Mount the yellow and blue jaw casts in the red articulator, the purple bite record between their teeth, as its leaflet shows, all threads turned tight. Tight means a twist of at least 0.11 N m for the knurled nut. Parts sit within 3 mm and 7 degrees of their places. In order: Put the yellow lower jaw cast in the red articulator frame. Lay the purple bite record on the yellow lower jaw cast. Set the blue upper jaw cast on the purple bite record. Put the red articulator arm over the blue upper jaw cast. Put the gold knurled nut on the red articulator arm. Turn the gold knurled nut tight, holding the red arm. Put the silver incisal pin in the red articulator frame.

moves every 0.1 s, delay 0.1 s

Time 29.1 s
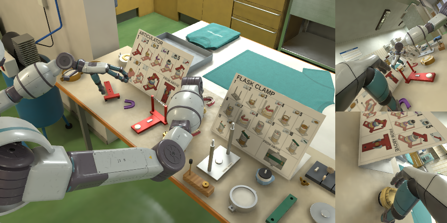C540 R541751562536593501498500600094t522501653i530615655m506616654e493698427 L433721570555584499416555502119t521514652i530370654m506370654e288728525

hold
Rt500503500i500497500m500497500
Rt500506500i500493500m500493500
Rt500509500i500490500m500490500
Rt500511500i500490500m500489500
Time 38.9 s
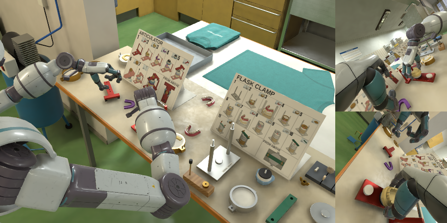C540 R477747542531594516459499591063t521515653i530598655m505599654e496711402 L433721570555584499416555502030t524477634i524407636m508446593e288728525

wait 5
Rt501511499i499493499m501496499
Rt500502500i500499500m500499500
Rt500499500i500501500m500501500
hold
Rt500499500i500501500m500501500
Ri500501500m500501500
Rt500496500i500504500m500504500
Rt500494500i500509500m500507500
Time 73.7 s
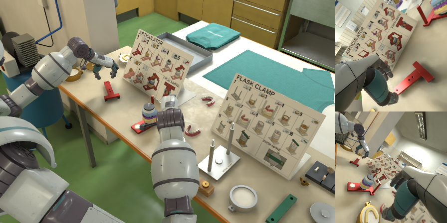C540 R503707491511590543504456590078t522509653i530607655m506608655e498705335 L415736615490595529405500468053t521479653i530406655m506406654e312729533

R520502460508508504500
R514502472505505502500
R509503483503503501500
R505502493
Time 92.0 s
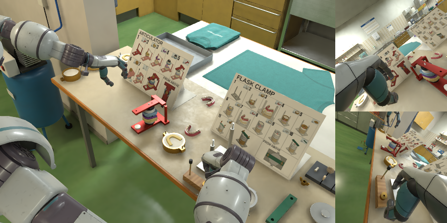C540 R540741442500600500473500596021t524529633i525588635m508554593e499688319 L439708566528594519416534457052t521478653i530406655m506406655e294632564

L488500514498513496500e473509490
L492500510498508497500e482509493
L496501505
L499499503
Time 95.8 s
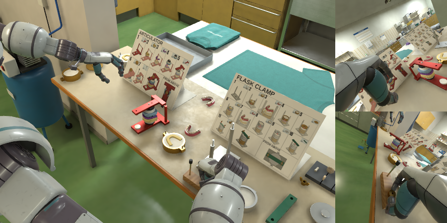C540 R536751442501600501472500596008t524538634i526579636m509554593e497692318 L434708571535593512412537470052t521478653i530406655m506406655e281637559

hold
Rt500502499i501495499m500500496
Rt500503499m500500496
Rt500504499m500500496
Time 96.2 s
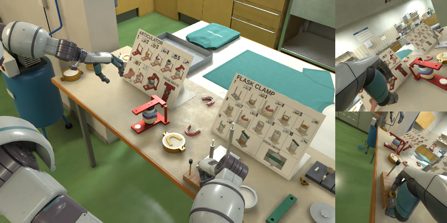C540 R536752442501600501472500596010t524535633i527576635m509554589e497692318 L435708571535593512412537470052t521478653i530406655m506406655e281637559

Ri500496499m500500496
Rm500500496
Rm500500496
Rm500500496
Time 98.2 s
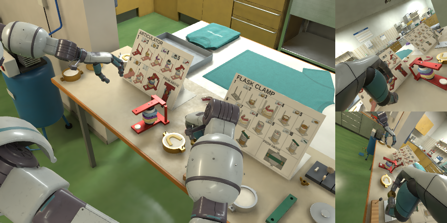C540 R521696449501600501469499595009t524536633i526576635m509555579e505677322 L434708571535593512412537470052t521478653i530406655m506406655e281637559

R470488541499490500500
R470495543500490500500e512511551
R470504545500490501500
R472509545500490501500
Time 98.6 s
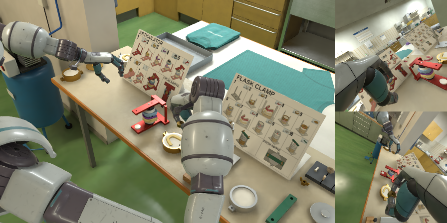C540 R509689465501600501456500590009t524536633i526576635m509555579e511682342 L435708571535593512412537470052t521478653i530406655m506406655e281637559

R473514546500490500500
R475517545501490500500
R477520544501490500500
R478521543501490500500
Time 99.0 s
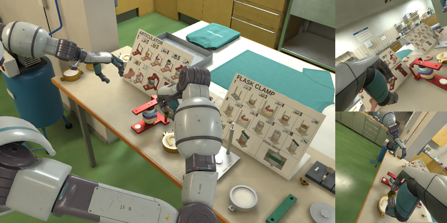C540 R498695483500600500444500583009t524536633i526576635m509555579e512688363 L435708571535593512412537470052t521478653i530406655m506406655e281637559

R479522543500491500500i501495498m500501500
R480523543500491500500
R482524544500491499500
R483524544501490499500
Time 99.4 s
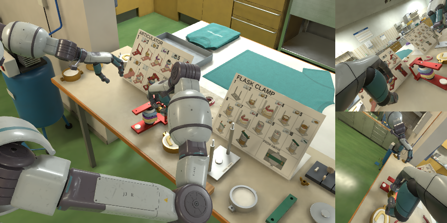C540 R490704501499600500433500575009t524536633i526576635m509556579e510694382 L434708571535593512412537470052t521478653i530406655m506406655e281637559

R484524545501490500500e489505543
R485524545501490500500
R487523547501491499500
R488521548501491499500
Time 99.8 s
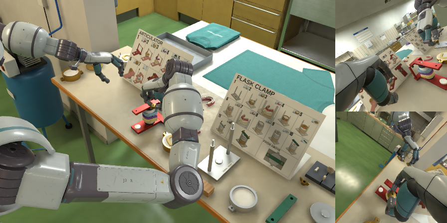C540 R483714520499600500423500564009t524536633i527576635m509556579e505696401 L434708571535593512412537470052t521478653i530406655m506406655e281637559

R491518545500491499500
R494514539500492500500
R497508529501495500500
R499504518501497499500
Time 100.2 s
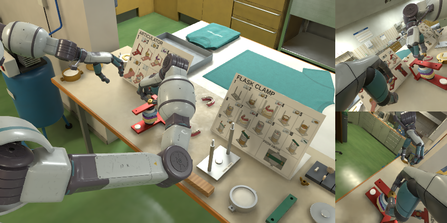C540 R479722538499600499416500554009t524536633i527576635m509556579e498695421 L434708571535593512412537470052t521478653i530406655m506406655e281637559

R500501507
R500500502
hold
hold
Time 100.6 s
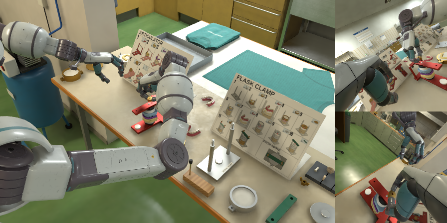C540 R479723543500600500414500552009t524536633i527576635m509556579e496694426 L435708571535593512412537470052t521478653i530406655m506406655e281637559

hold
L499500496501503501500
L498499489503506503500
R499501499 L497499479506511505500e501495500
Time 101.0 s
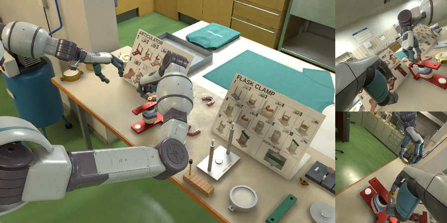C540 R479723543500600500414500552009t524536633i527576635m509556579e496694426 L434708570535593512411537472052t521478653i530406655m506406655e281637559

R499502499501500500500e501501498 L497499470508516507500e501496500
R498504499 L498501462510520508500e504498501
R499500500501500501500 L501498459511522508500e508493503
R497505499 L503504457512522508500e514495506
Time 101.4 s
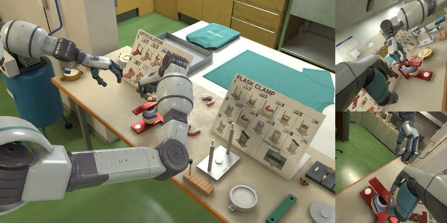C540 R479723543500600501414500552009t524536633i527576635m509556579e496694425 L433707558529594517405530498052t521478653i530406655m506406655e281635559

R498508499500500501500 L506506459512522507500e519495507
R499500501 L510503462512522505500
R499502499t501503500 L512504463512522504500
R498506498 L515509464513521503500
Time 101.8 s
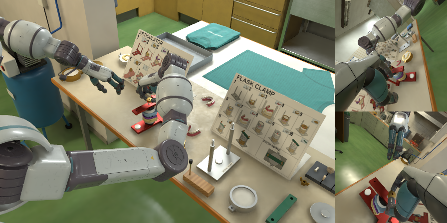C540 R478725543499600501414499552009t524536633i527576635m509556579e495694424 L435709542528593525407519532052t521478653i530406655m506406655e288632562

L520507467513521501500e538487510
L525509471514522500500e543485510
L528510475514522499500e547486508
L530509482512520498500e545486506
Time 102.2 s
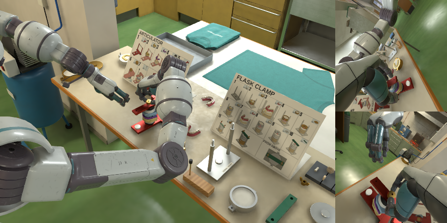C540 R477726542499600501414499552010t525535634i527576635m509556579e496697424 L444713529535587534421508561052t521478653i530406655m506406655e303628566

L528509488510517498500
L522510494507512499500
L516503497505507498500
L508501500502503499500
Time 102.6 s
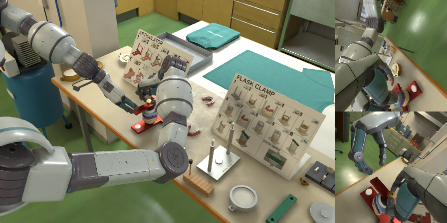C540 R478726542499600501414499552010t525535634i527576635m509556579e496697424 L455715525545582537436500577052t521478653i530406655m506406655e320623567

hold
hold
hold
hold
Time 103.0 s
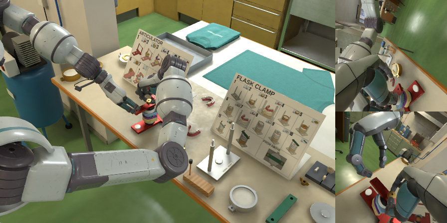C540 R478726542499600501414499552010t525535634i527576635m509556579e496696424 L456716525546581537438500578052t521478653i530406655m506406655e323622567

hold
R500501500
R499502500500500501500
R499503500
R500504500
R500505500
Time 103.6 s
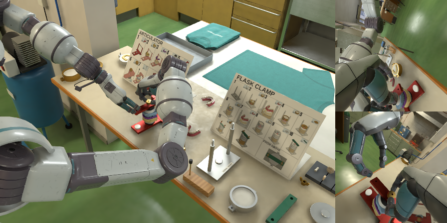C540 R477727542498600501414498552010t525535634i527576635m509556579e496697424 L456716524546581537438500578052t521478653i530406655m506406655e323622567

R500505500
R500503500
R500500500
hold
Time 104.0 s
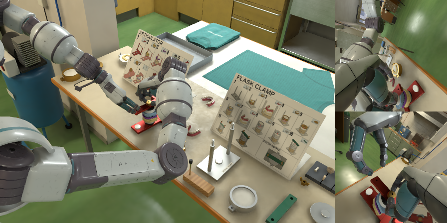C540 R477728542498600501414498552010t525536634i527576635m509556579e495698424 L456716524546581537438500578052t521478653i530406655m506406655e323622567

hold
R500500500
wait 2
L501502501
L503505502
L506510504
L508514506
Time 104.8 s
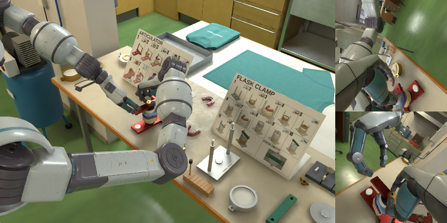C540 R477728542498600501414498552010t525536634i527576635m509556579e495698424 L457717525546581537438500578052t521478653i530406655m506406655e323623568

L510518508
L511519509
L510517508
L508513506
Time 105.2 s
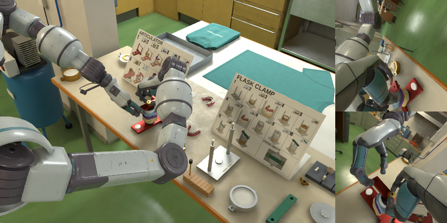C540 R477728542498600501414498552010t525536634i527576635m509556579e495698424 L461723528546581537438500578052t521478653i530406655m506406655e328627568

L505509504
L503506503
hold
hold
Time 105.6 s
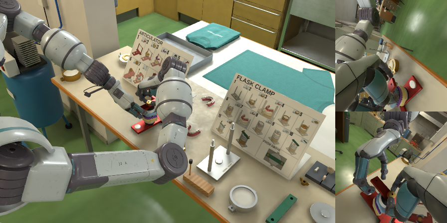C540 R477728542498600501414498552010t525536634i527576635m509556579e495698424 L463728530546581537438500578052t521478653i530406655m506406655e330629569

L500500500
Lt500498500i500503500m500502500
Lt500494500i500507500m500506500
Lt500491500i500510500m500509500
Lt500489500i500511500m500510500
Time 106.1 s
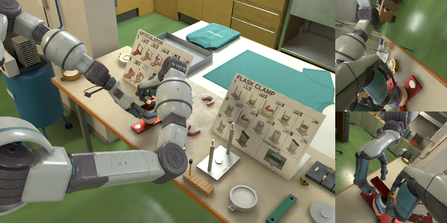C540 R477728542498600501414498552010t525536634i527576635m509556579e495698424 L463728530546581537438500578047t521476653i530409655m506408655e331630569

Lt500489500i500507499m500511500
Lt500492500i500507499m500506500
Lt500501500i500503500m500501500
Lt501495498i500506498m500502498
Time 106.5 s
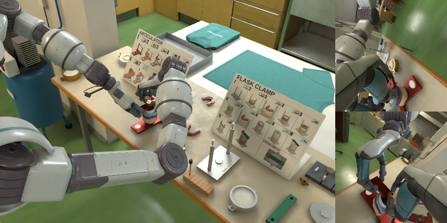C540 R477728542498600501414498552010t525536634i527576635m509556579e495698424 L463728530546581537438500578028t521467654i530418655m506418655e330630569

Lt501487496i500510497m500504497
Lt502481495i500512497m500506498
Li500511497
Li500512497
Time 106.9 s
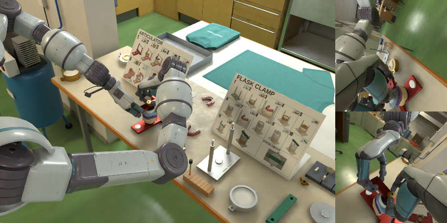C540 R477728542498600501414498552010t525536634i527576635m509556579e495698424 L463728530546581537438500578027t521467653i530420655m506419654e331630569

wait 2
Rt500502499i500499499m500500502
Rt500498500i500504500m500500503
Rt499497500i502504500m500500503
Rt494498500i507502500m500500503
